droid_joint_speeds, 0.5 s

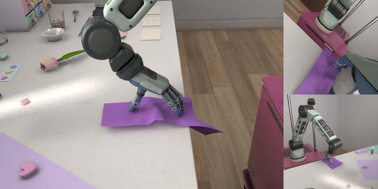R joints -16 33 3 100 12 83 -167, 739 115 749, -3 4 -100, -100 -1 3, 81, tips 13 -18 100, 17 89 104, 3 94 104, -11 90 103, -24 87 86. Camera 732 734 1182, 6 -84 -54, -100 -4 -4

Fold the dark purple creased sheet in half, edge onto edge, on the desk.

[0.00, 0.02, 0.00, -0.03, 0.00, 0.02, 0.00, 0.08, -0.001, 0.010, 0.004, 0.002, -0.002, -0.001, 0.000, -0.009, 0.003, 0.000, 0.000, 0.000, 0.000, 0.000, 0.000]
